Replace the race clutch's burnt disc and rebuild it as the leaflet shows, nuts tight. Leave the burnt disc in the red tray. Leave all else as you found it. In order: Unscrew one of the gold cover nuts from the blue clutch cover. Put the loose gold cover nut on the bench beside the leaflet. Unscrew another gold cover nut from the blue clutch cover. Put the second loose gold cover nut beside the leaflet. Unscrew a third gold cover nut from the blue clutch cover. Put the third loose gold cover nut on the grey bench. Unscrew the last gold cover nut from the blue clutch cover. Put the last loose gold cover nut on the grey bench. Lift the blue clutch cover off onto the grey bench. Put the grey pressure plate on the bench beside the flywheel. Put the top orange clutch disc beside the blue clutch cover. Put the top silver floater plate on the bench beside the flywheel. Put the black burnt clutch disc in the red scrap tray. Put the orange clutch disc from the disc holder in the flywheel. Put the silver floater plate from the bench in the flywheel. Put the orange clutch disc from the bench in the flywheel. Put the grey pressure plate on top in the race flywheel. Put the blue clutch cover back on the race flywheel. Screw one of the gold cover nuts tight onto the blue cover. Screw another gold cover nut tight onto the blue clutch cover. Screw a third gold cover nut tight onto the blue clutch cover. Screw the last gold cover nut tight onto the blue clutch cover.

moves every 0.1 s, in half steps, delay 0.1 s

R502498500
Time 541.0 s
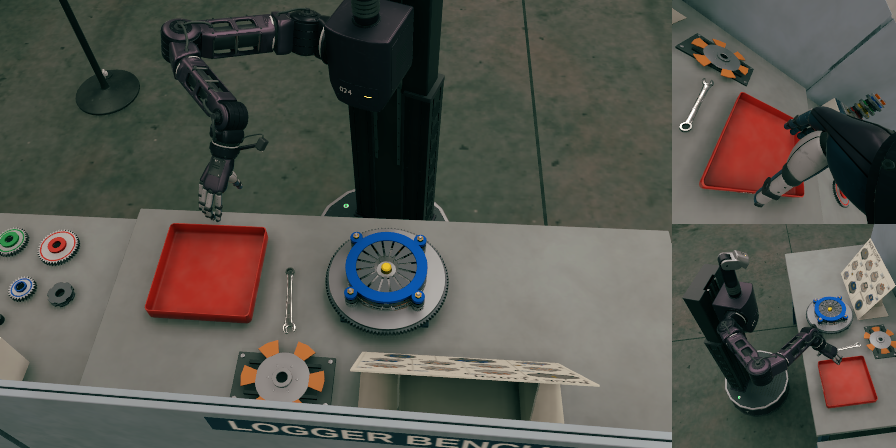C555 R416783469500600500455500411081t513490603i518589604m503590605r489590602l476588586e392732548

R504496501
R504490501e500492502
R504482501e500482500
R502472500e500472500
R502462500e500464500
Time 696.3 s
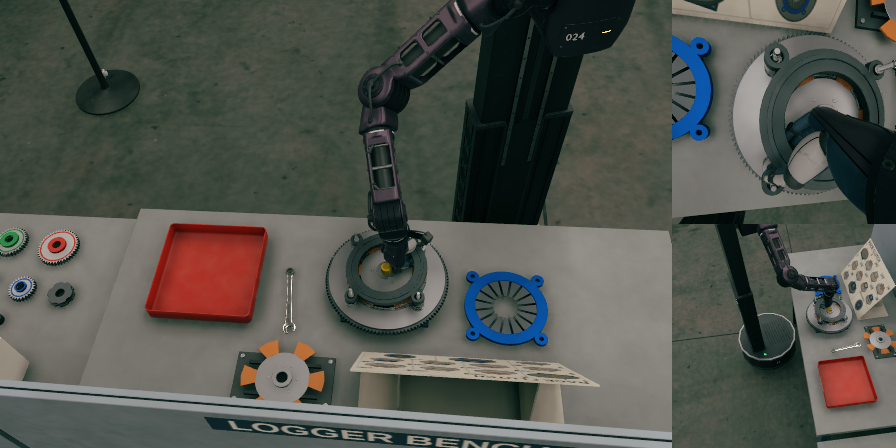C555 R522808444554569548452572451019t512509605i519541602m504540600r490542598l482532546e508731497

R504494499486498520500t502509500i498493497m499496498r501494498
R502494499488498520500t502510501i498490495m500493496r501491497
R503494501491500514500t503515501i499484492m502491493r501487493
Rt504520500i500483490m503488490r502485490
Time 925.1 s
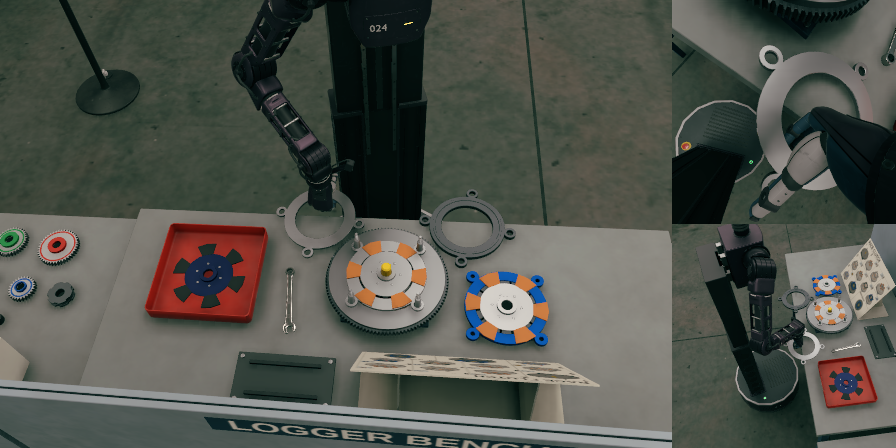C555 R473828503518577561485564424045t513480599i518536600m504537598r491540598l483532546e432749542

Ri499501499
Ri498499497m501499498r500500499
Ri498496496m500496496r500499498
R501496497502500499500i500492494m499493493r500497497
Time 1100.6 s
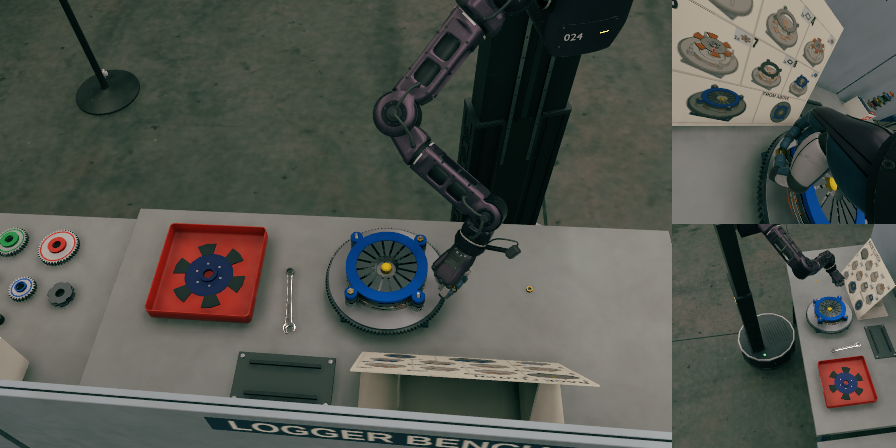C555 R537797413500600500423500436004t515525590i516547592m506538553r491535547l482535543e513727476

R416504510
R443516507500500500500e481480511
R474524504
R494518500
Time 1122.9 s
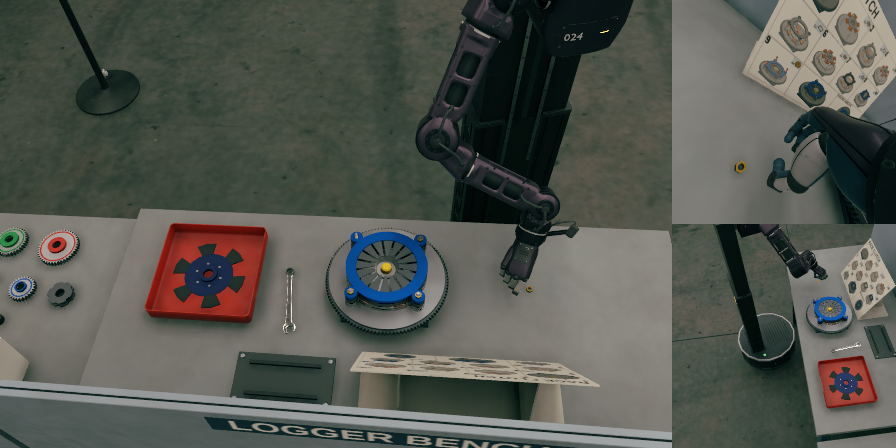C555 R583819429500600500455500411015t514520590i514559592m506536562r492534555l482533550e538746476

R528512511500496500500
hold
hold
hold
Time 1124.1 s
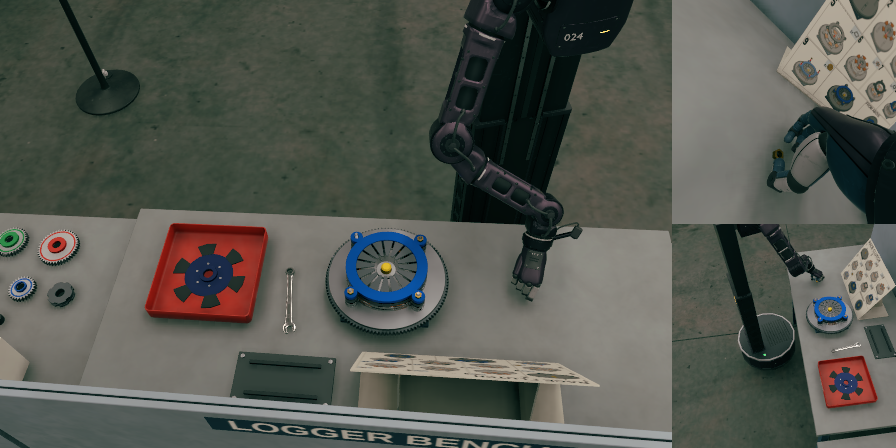C555 R587828430500600500469500405015t514520590i514559592m506536562r492534555l482533550e542748477

R501516502
hold
hold
hold
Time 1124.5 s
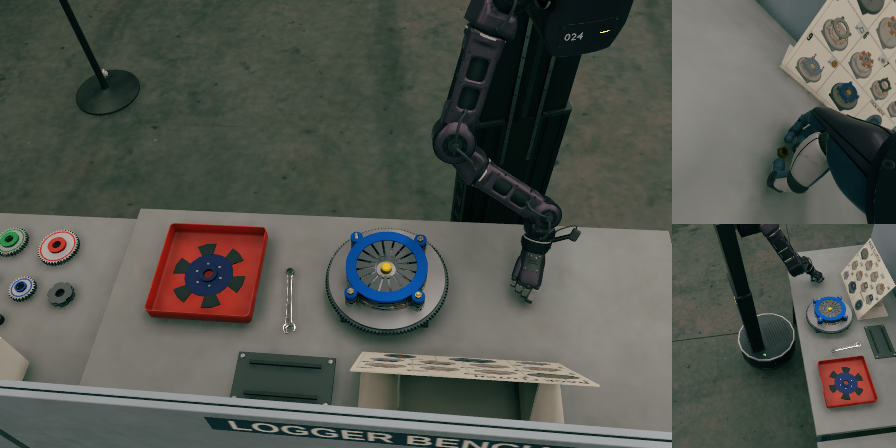C555 R587830430500600500469500405014t514520590i514559591m506536562r492534555l482533550e543749477

Rt501505500i501495500
hold
Ri501495500
Rt500502500i500495500
R502500499t500501500i500495500
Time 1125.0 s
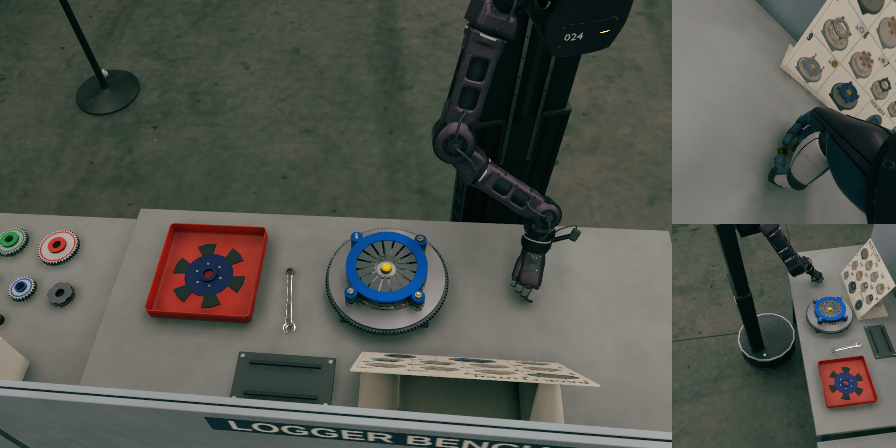C555 R587830430500600500469500405007t515525590i515553591m506536562r492534555l482533550e543749477

Rt499497500i500495500
Ri501495500
Ri501495500
Rt500498500i500495500
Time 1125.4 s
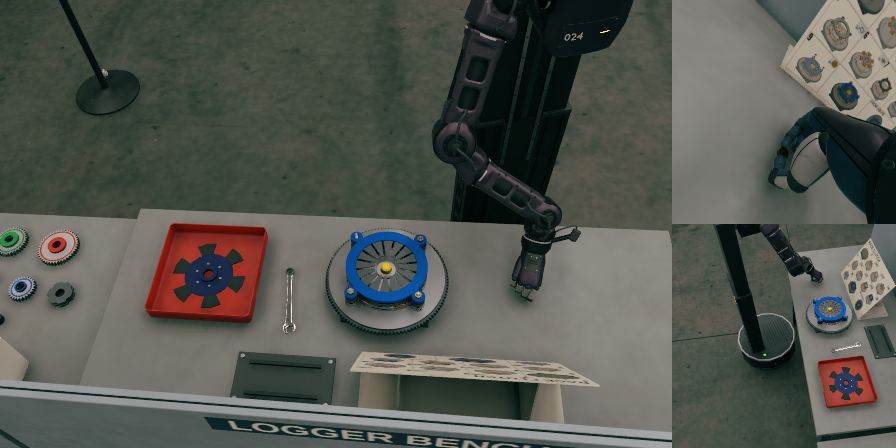C555 R587830430500600500469500405007t514522590i516547592m506536562r492534555l482533550e543749477

Ri500495500
Rt501503499i500499499m500500499
Rt501507498i501498498m500500498r500500498l501500498
Rm500500497
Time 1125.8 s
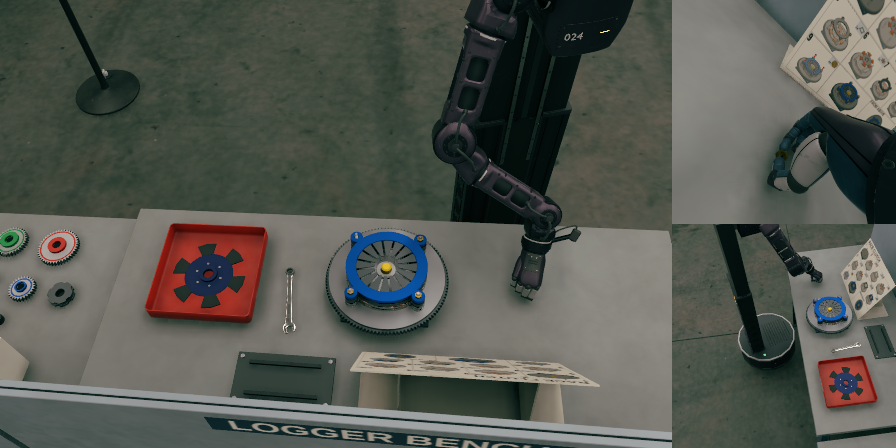C555 R587830430500600500469500405006t514522590i516545592m506536562r492534555l482533550e543749477

Rt500506498i501495497r500500497
Rm500500497l501500498
Rm500500497r500500498
Rt500503498r500500498l500500498
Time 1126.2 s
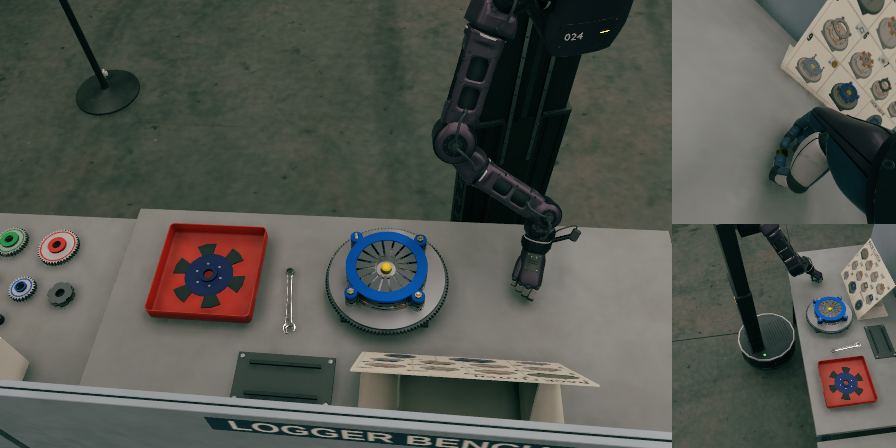C555 R587830430500600500469500405004t515525590i516547592m506536558r492534552l483533547e543749477

Rm500500497r500500498l500500498
R501498502
R501492502m500500497r500500498l500501498
R503488501
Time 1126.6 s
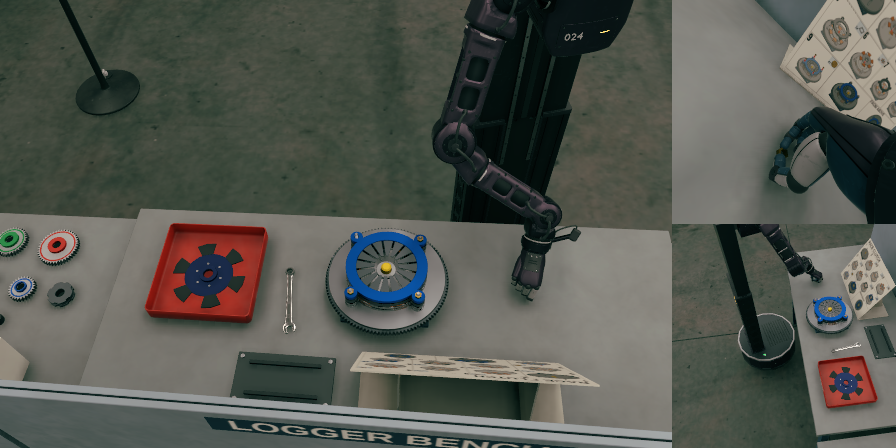C555 R587830430500600500469500405004t515525590i516547592m506536555r492533550l482533545e543749477

R502482499
R502478499t499503498m500501499r500501499l500501499
R500472500
R501460502e479486491
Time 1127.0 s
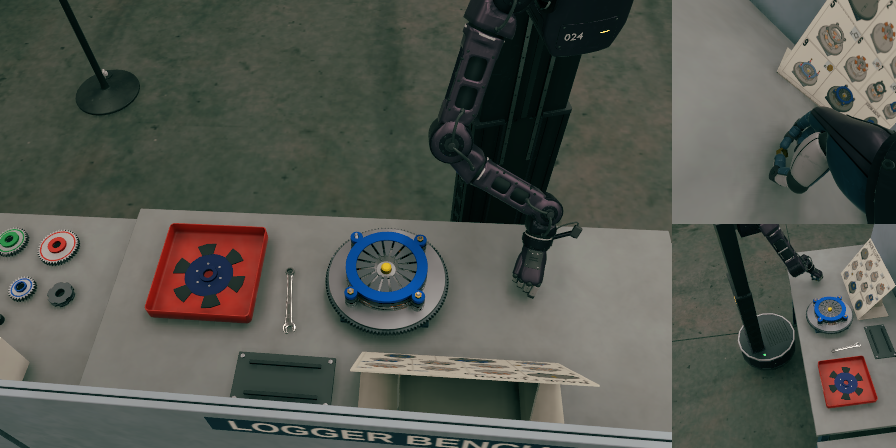C555 R587825430500600500469500405004t514525590i516547592m506537553r492534548l482534543e540748477

R503452501e476484488
R502464499i501493496r500501499e484488491
R502484499e492494496
hold
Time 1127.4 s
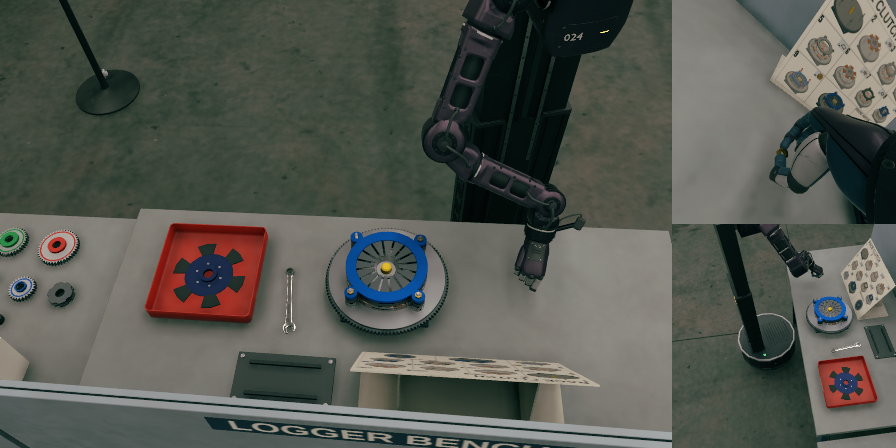C555 R587819430500600500469500405004t514525590i515547592m506537553r492535548l482535543e537746475

hold
R494466502
R485436501r499501499
R473436502500504500500
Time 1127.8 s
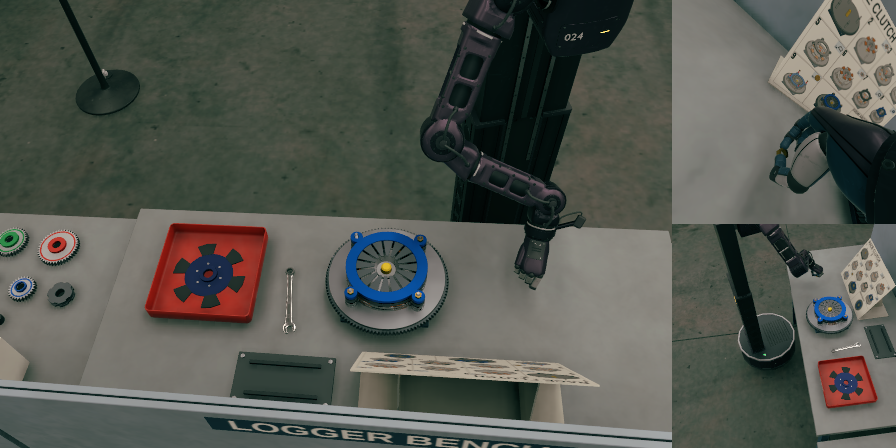C555 R586815430500600500469500405004t514526590i515547592m506537553r492535547l482535543e536745475

R463458503500508500500
R461472504500510500500
R455476504500512500500e469512554
R431474505500516500500e463516578
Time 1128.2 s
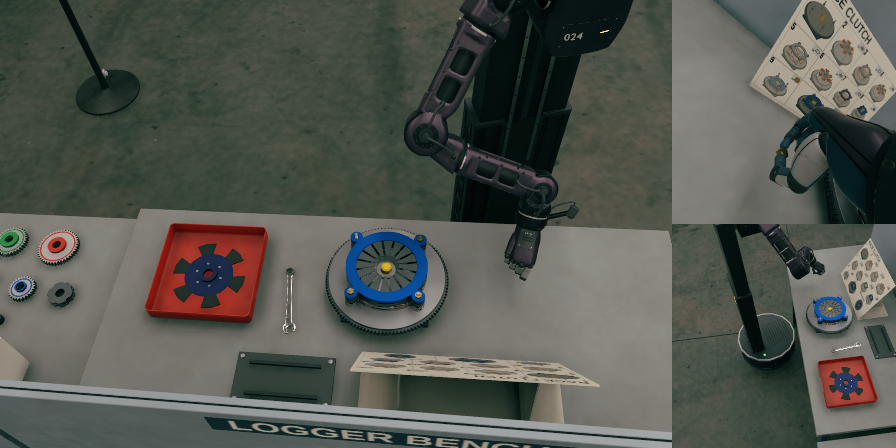C555 R578806430501600500463500407004t514525590i515547592m506537553r491536547l482535543e527742478

R405472508501518502500e446496572
R393468506499520503500
R391468507498520501500
R394470508500520500500
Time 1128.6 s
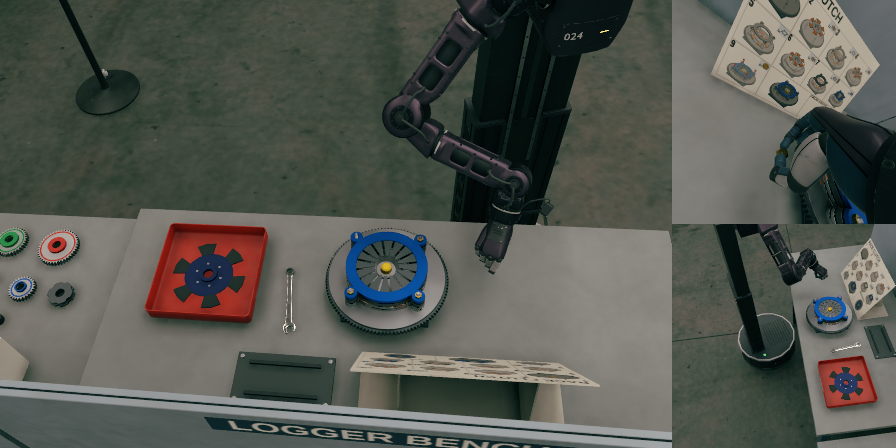C555 R559800431500600500452500413004t514525590i515547592m506537553r491536547l482535543e515738489

R396474514500518500500
R401482522501512502500
R402488530
R402494535e440416523
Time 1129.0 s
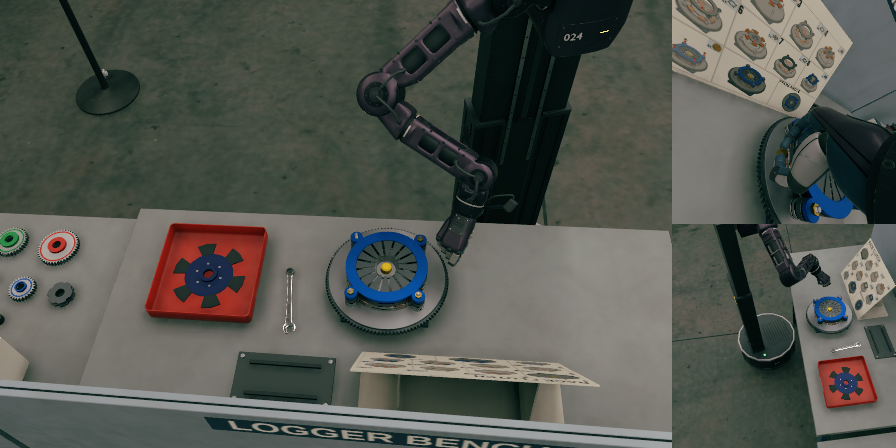C555 R541797434500600500444500417004t514525590i515547592m506537553r491536547l482535543e506729493

R401498537
R402500539
R402498539
R403498539
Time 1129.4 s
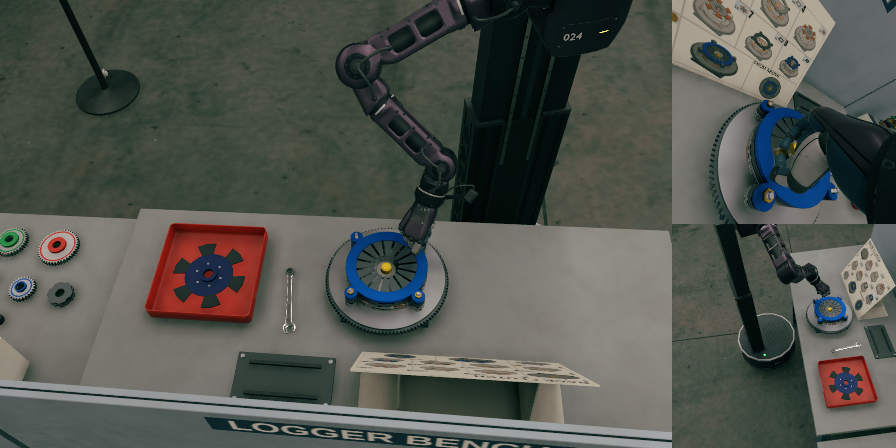C555 R519796443500600500444500417004t514525590i515547592m506537553r491536547l482535543e494709498

R404498540
R402498541
R403498539
R407502537
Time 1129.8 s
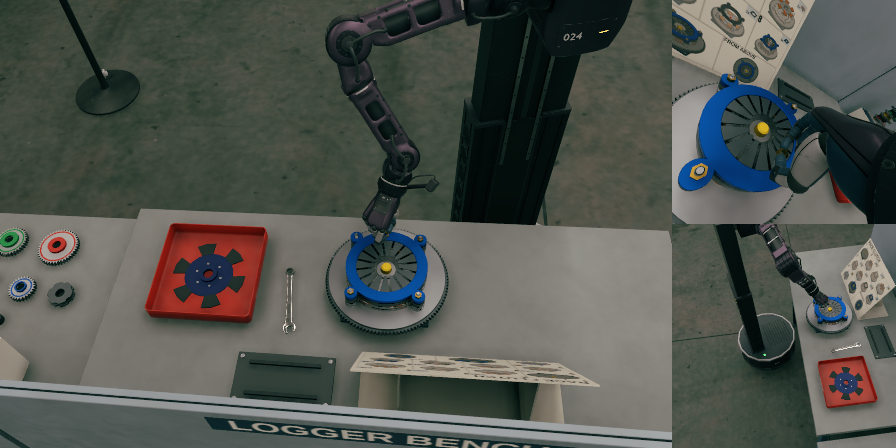C555 R500796450500600500444500417004t514525590i515547592m506537553r491536547l482535543e491695498

R416508534
R445518523
R475524512
R495518504
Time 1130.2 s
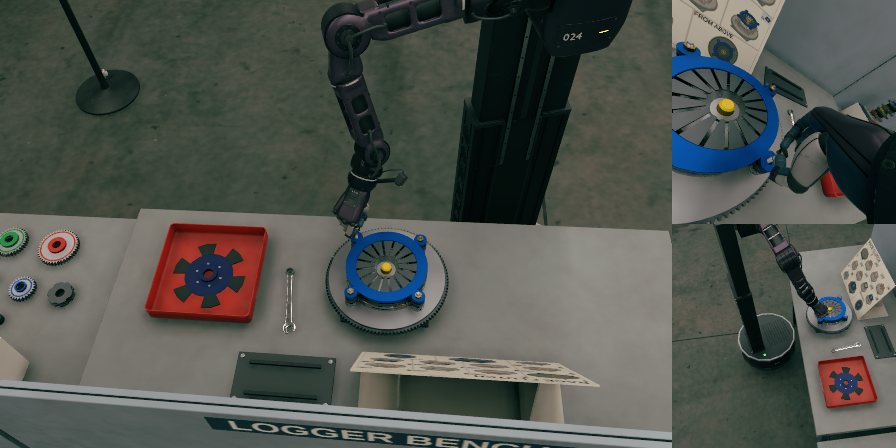C555 R488799455500600500444500417004t514525590i515547592m506537553r491536547l482535543e490692498

hold
R502500499
Rt499502499i502492495
hold
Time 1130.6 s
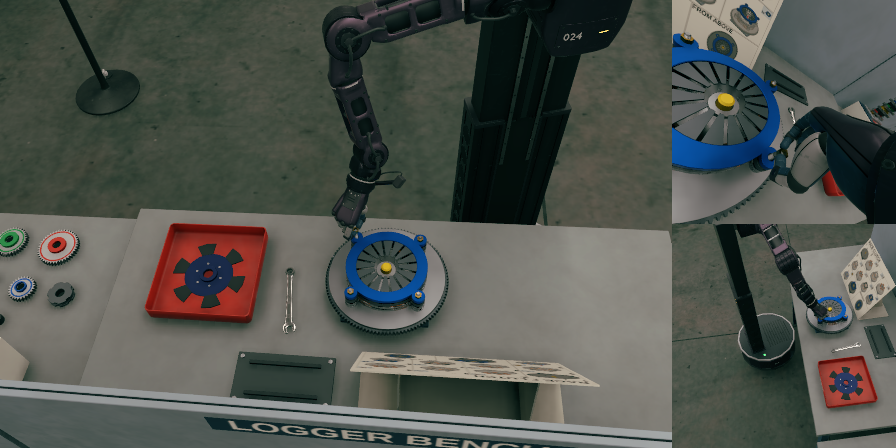C555 R488800455500600500444500417004t514525591i515547592m506537553r491536547l482535543e490695499

R504502500
R504508500
R504510499
R502508499
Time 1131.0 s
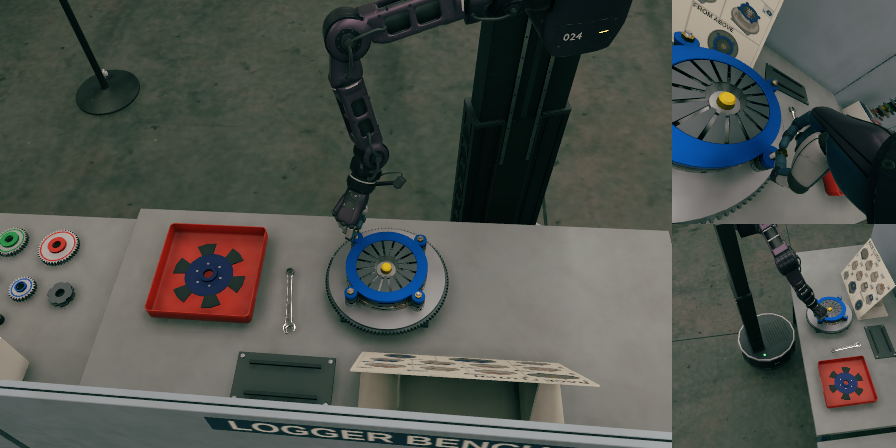C555 R488801456500600500444500417004t513525591i517546592m506537553r491536547l482535543e490695499

R502504499
R502504499
R504504499
R504504499
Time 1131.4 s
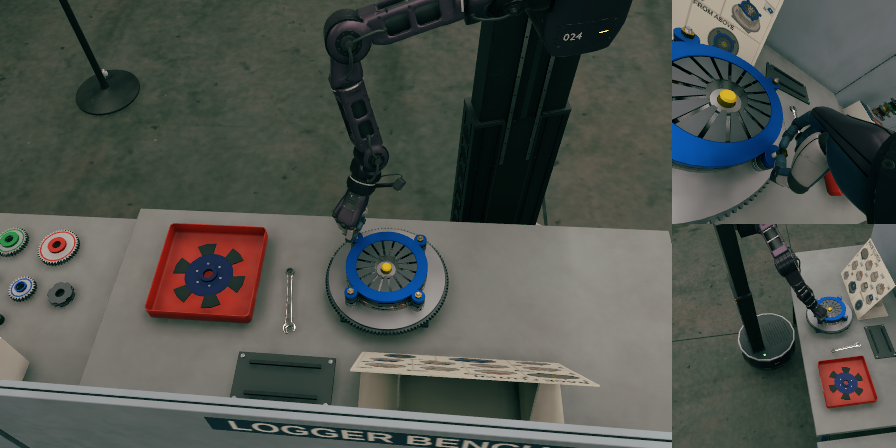C555 R488803455500600500444500417004t513525591i517546592m506537553r491536547l482535543e491697500

R502506499
R502508499
R502508499t501503499i500494497
R502508499
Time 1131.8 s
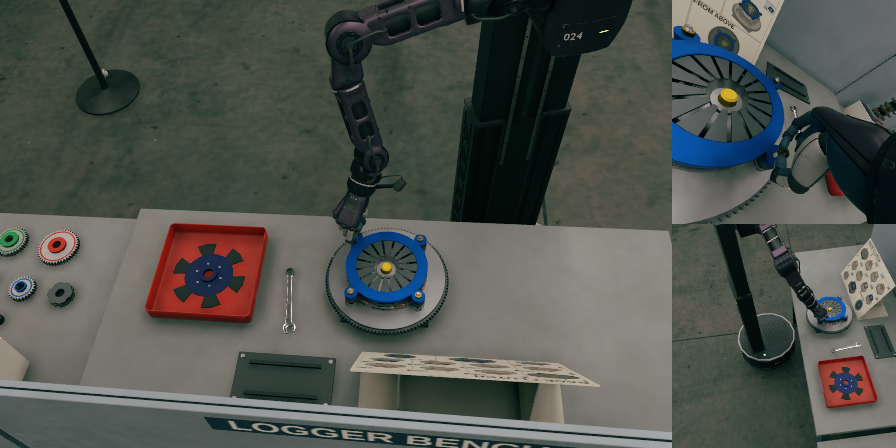C555 R488803455500600500444500417004t513525591i517545590m506537553r491536547l482535543e491698500

R503508501
hold
hold
R503500503
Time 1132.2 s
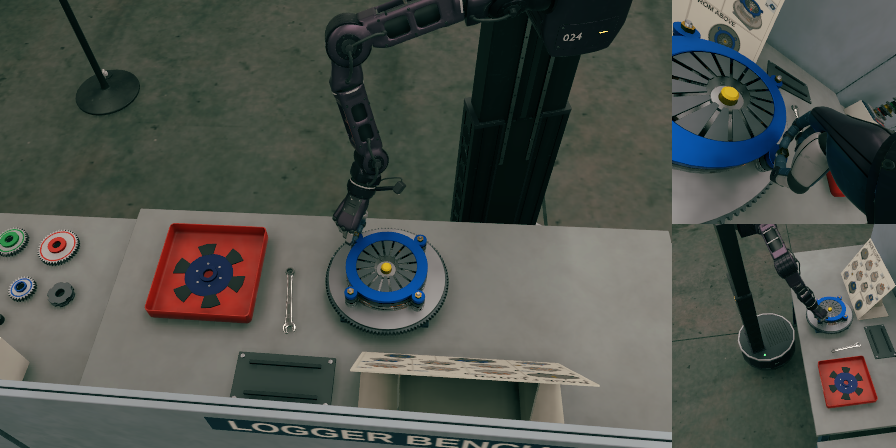C555 R488805455500600500444500417004t514525591i517546592m506537553r491536547l482535543e491700500

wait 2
R504500505i500496498
R505502507t500501500i500499500
R504502509t500499500i500501500
Rt500496500i500503500
Rt500494500i500503499
R503500503t500498500i500502499
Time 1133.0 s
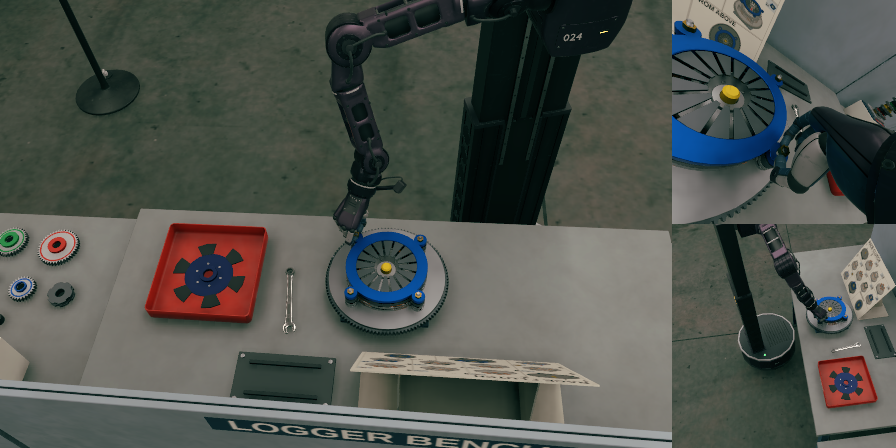C555 R488805456500600500444500417007t513524591i516550592m506537553r491536547l482535543e491700500

hold
hold
R518498504
R529498508
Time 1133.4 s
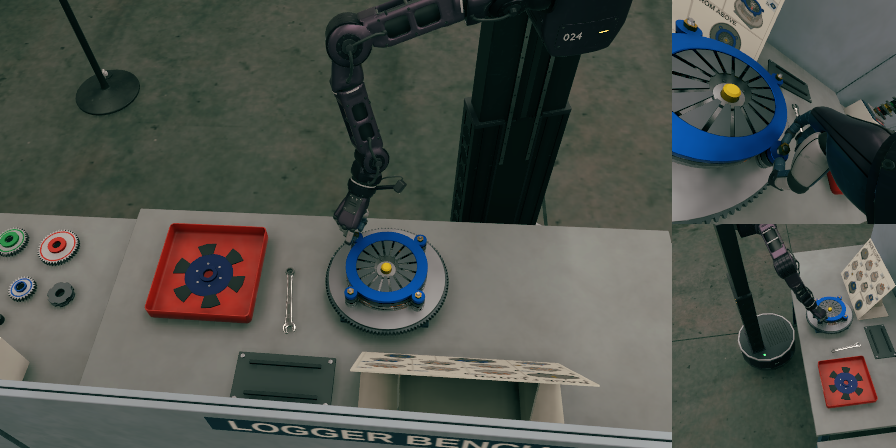C555 R488805456500600500444500417010t513522591i516552592m506537553r491536547l482535543e491700501

R512500519
R478500526i500497499
R457500505i500497499
R456500485
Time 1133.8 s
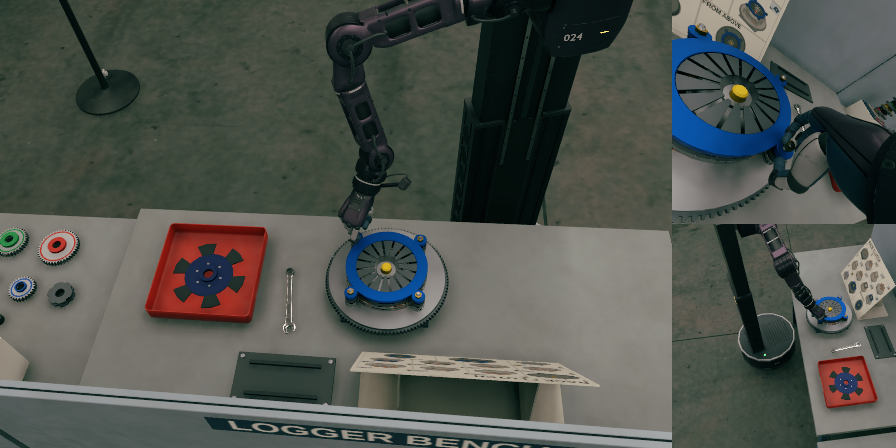C555 R491805457500600500445500417011t513522591i517555592m506537553r491536547l482535543e491699501

R491502469i500494498
R528498466t500501500i499501500m500499503r500500501l500499502
R548498492i499503500m500500505r500498505l500499503
R543496518t503502499m500500505
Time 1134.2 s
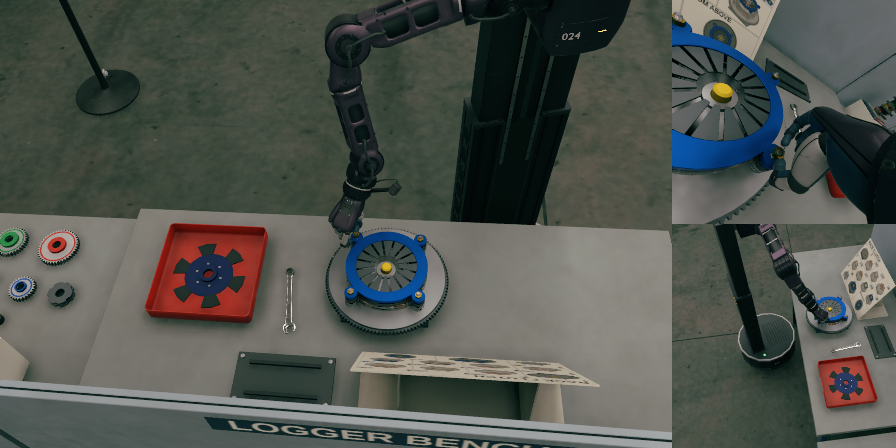C555 R486806454500600500444500417009t511522591i517551591m506537554r491536547l482535543e491701501

R508498538t503502499i499502500m500500504l500500502
R472500534m500500503r500500503l500500502
R456500508m500500503
R456502486
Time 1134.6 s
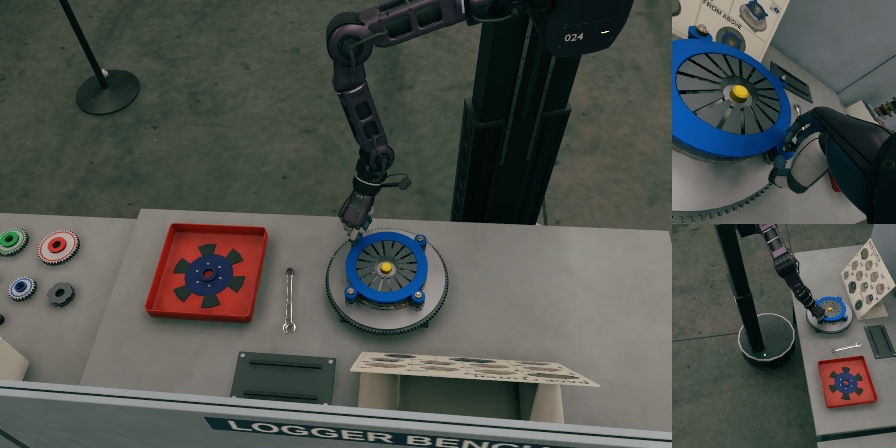C555 R490805457500600499445500417010t514524590i516557592m506537559r491534552l481534547e491699501

R496500465r500500501l501500501
R532498465r500500502
R550496492500500500500l501500501
R542496516
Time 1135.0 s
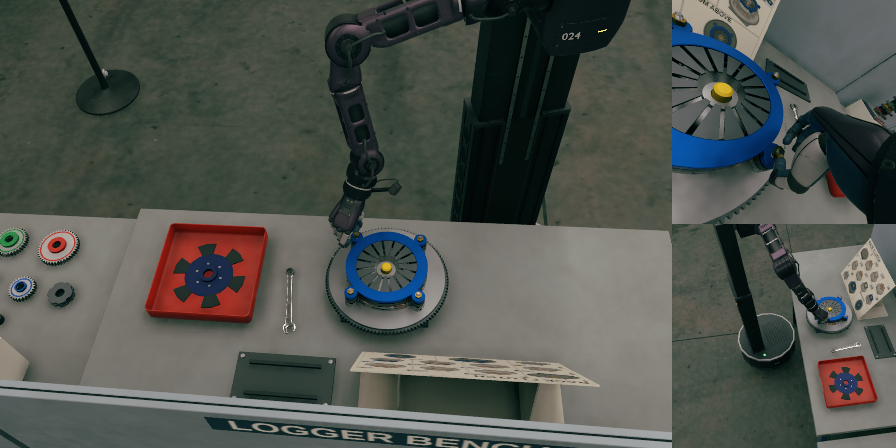C555 R488805454500600500444500417011t512522591i515554592m506537561r491534554l482534548e491701501

R505500537m500500501l500500501
R471500537
R454500509
R460502485l500499501
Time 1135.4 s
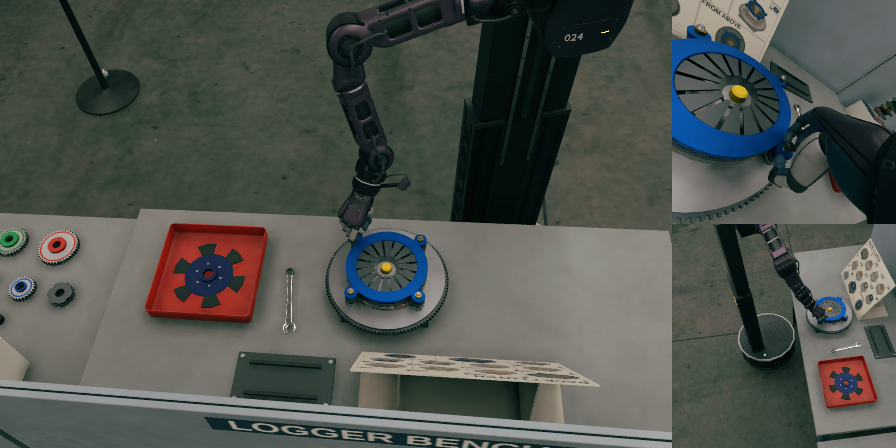C555 R488805458500600500445500417011t515524590i515558593m506537562r491534555l482534549e491699501

R499498462
R533498464
R550498492
R541498519l501500500
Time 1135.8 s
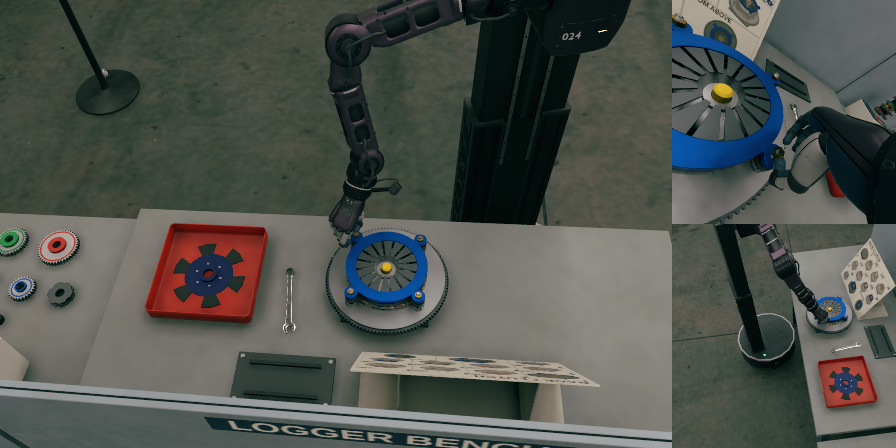C555 R487805454500600500444500417011t512522591i515554592m506537562r491534555l482533550e491701501

R506500538
R470500535
R456500508
R460502485
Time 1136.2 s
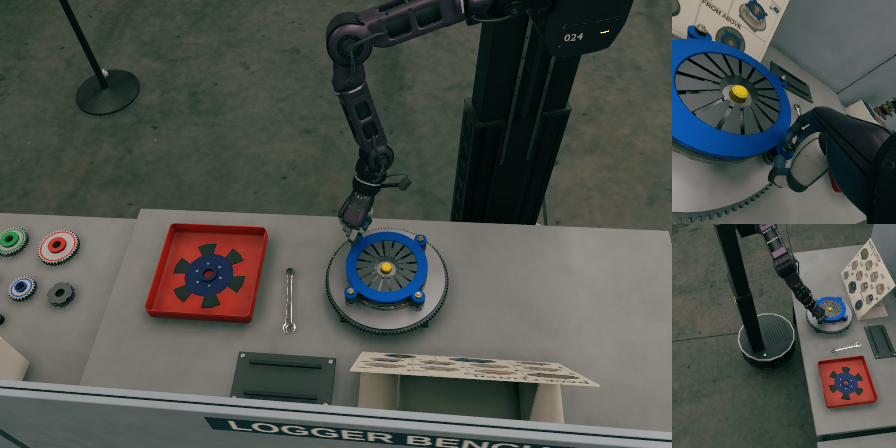C555 R488805458500600500445500417011t515524590i515558593m506537562r491534555l482533550e491699501

R497498463
R532498465
R548498492
R541496517
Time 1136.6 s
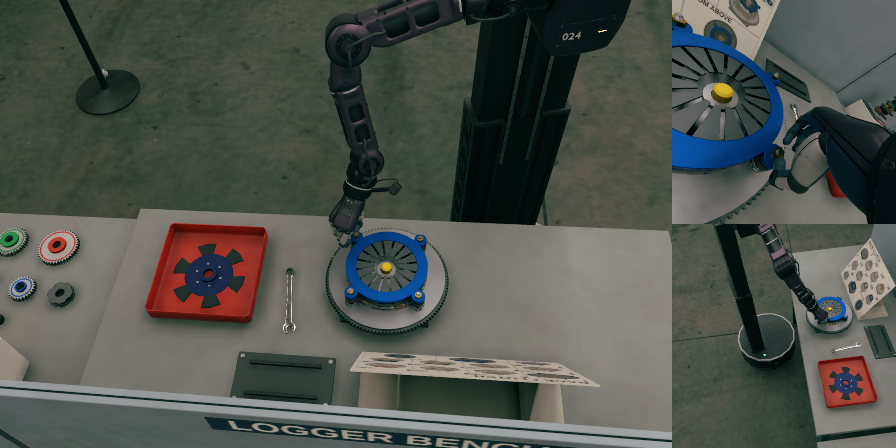C555 R488805454500600500444500417011t513522591i515554592m506537562r491534555l482533550e491701501

R506500538
R473500536
R456500508
R458500484
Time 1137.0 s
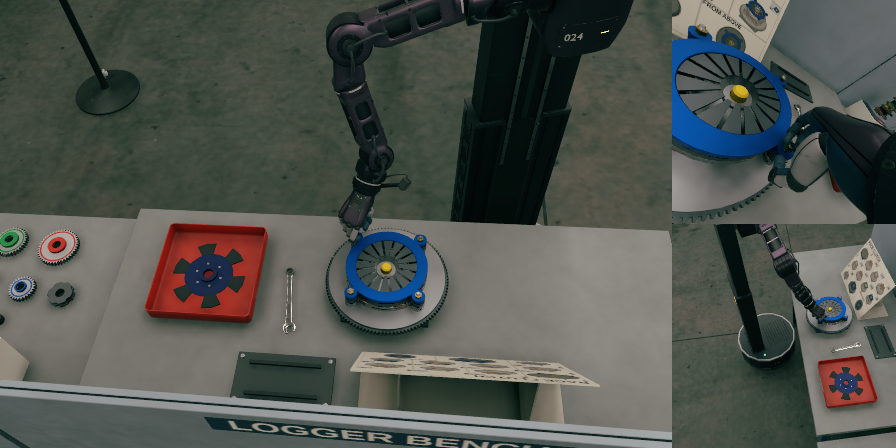C555 R490805457500600499445500417010t515524591i516557592m506537562r491534555l482533550e491700501

R495500463
R532498465
R548498492
R543496518
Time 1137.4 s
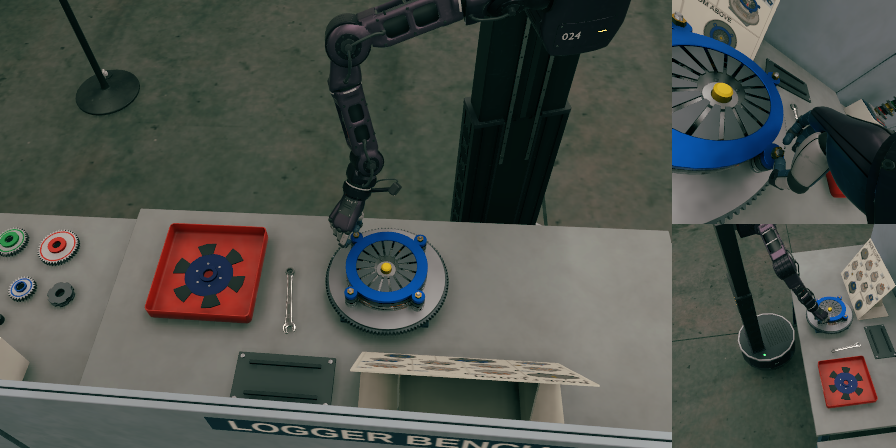C555 R488805454500600500444500417011t512522591i515554592m506537562r491534555l482533550e491701501

R505500537
R472500534
R456500508
R458500486
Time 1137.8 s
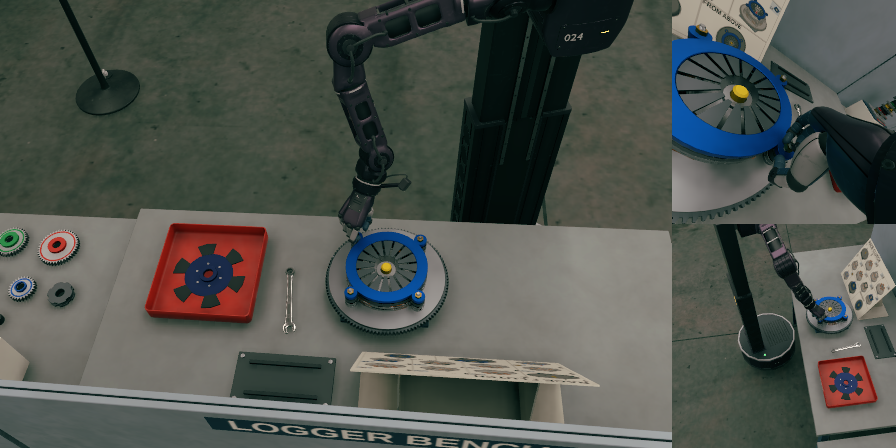C555 R489805458500600500445500417011t515524591i515558593m506537562r491534555l482533550e491699501

R496500465
R532498465
R548498492e502506495
R543496518e500494494
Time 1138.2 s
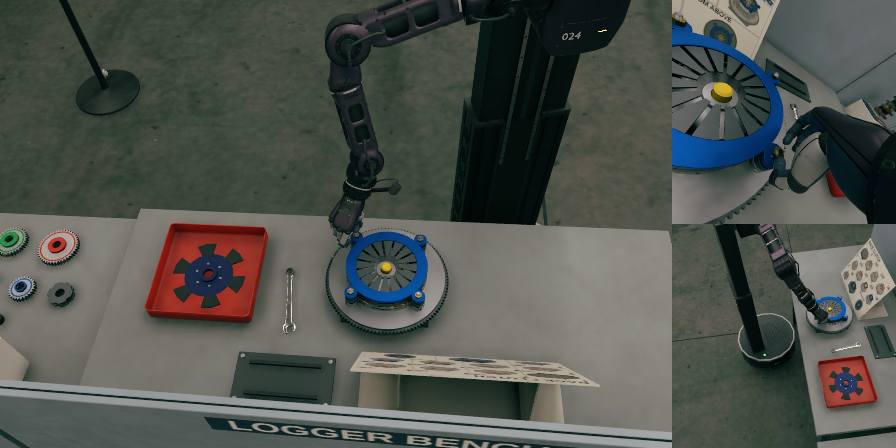C555 R487806455500600500444500417011t512522591i515554592m506537562r491534555l482533550e491701501

R505500537e497486499
R470500535
R454500509
R458500486
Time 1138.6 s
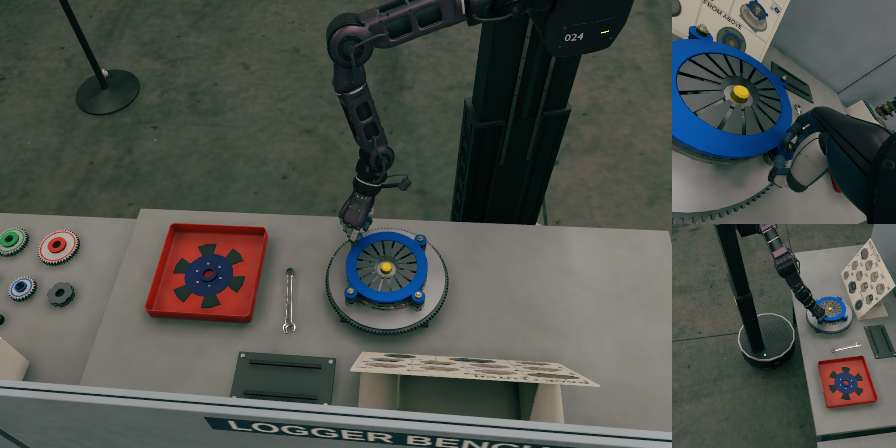C555 R489805458500600500445500417011t515524591i515558593m506537562r491534555l482533550e491699500

R496500465
R532498465
R550498492
R543496518
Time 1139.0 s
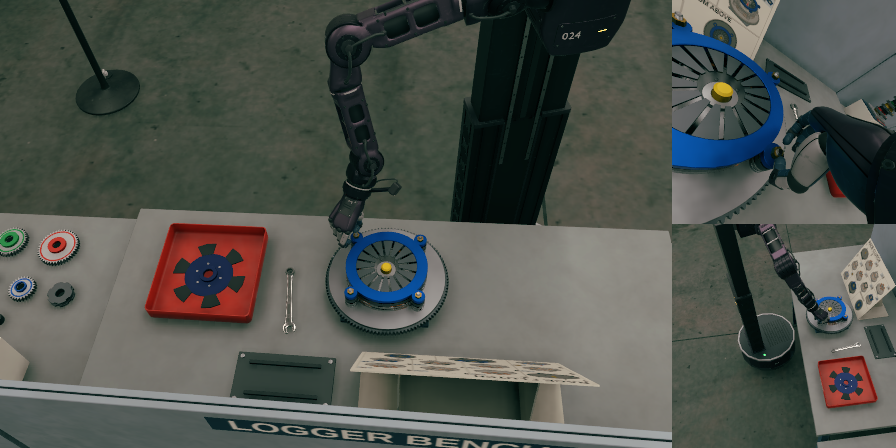C555 R487806455500600500444500417011t512522591i515554592m506537562r491534555l482533550e491701500

R505500537
R471500537
R454500509
R448500487
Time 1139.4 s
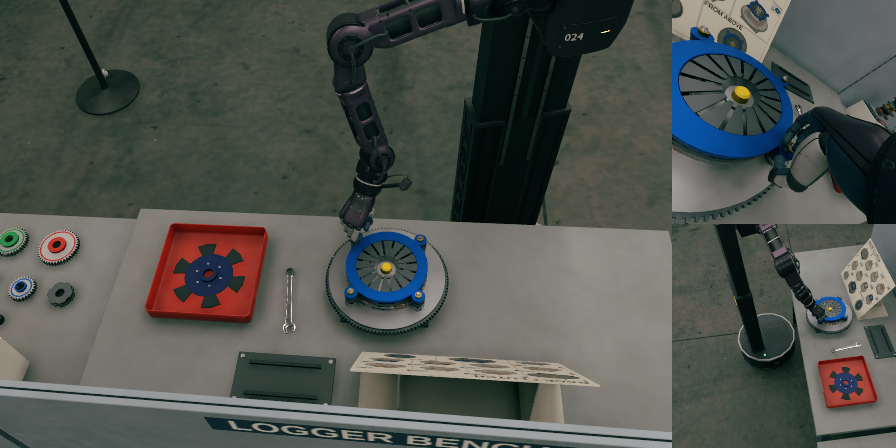C555 R491805457501600500445500416008t515524591i517553591m506537562r491534555l482533550e491700500

R469498473i497503501
R515502473
R544498492
R546496515
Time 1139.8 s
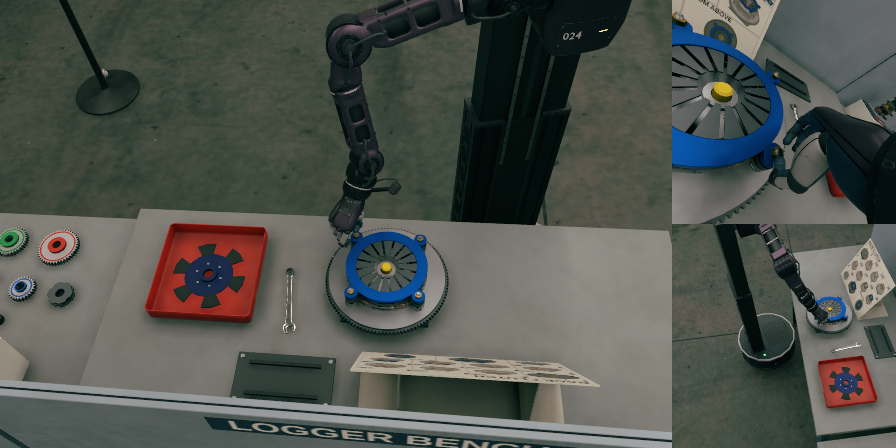C555 R487806455500600500444500417010t512523591i515554592m506537562r491534555l482533550e491701500

R514498531
R476500533
R453502511i500499500
R449502489
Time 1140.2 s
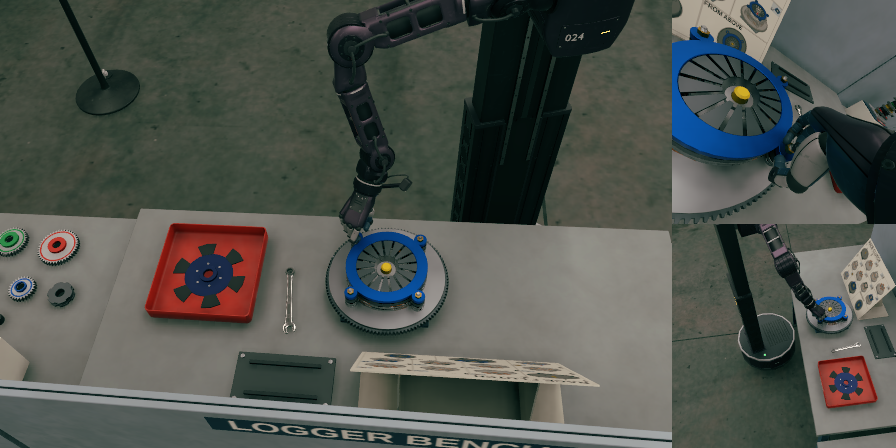C555 R491805457501600499445500416009t515524590i515555592m506537562r491534555l482533550e491700500

R486502473
R527498464
R539496473
hold
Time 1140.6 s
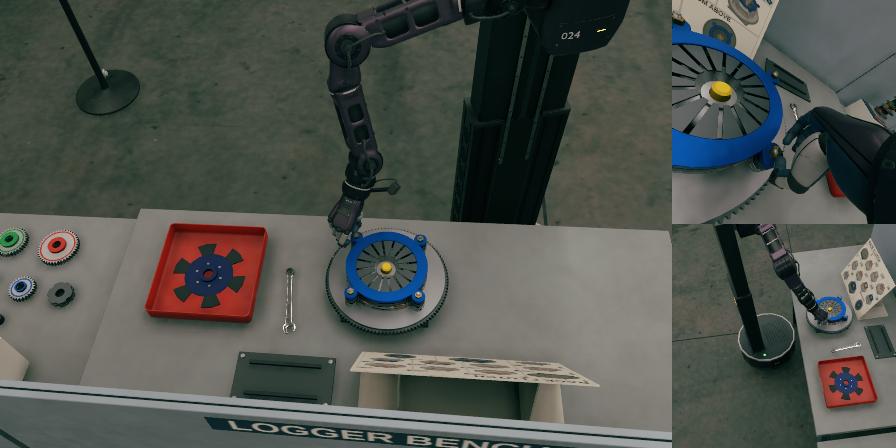C555 R487806454500600500444500417011t511523591i515554592m506537562r491534555l482533550e491701500

hold
Rt501502499
R500500500t500501500
hold
